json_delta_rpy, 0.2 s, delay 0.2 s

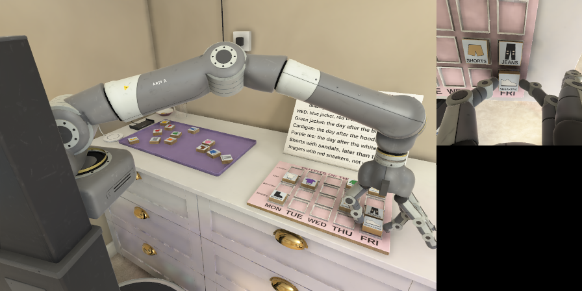R 214 -729 45, -1 -3 -100, -28 -96 3, 41, tips 0 -34 176, 30 115 165, 0 31 178, -30 116 164. Base. Camera -382 -500 533, 85 26 -45, 27 -96 -4

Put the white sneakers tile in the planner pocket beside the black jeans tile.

{"arm": {"position": {"x": -0.1, "y": -0.1, "z": -1.1}, "grip": 0.25}}
